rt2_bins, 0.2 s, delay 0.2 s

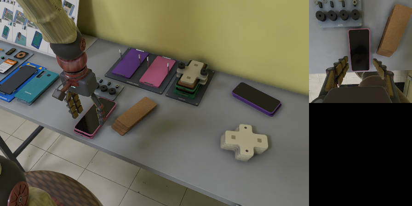R 394 181 47, 0 -1 -100, 14 -99 1, 84. Base. Camera 23 -338 744, 56 39 -73, 56 -83 -2

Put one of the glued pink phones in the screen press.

0 128 128 126 128 128 128 93 128 128 128
